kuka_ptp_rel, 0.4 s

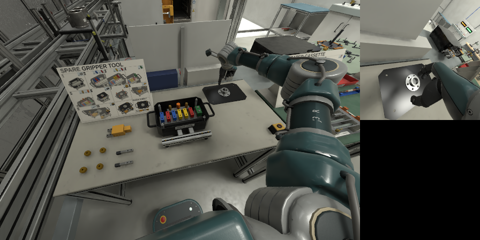R joints 99 52 -112 63 66 -65 73, 677 -467 985, 0 0 -100, 61 -79 0, 58, tips 15 11 125, 23 85 126, 6 83 126, -10 40 65, -21 39 59. Torso joints 708. Base. Head -17 52. Camera 126 -27 1422, 59 -18 -79, -29 -96 0

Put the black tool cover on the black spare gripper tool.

PTP_REL {A1 -8.14, A2 -2.49, A3 1.76, A4 -16.04, A5 8.15, A6 13.30, A7 -17.84}
GRIP(62.9)
SET_torso({t1 0.9})
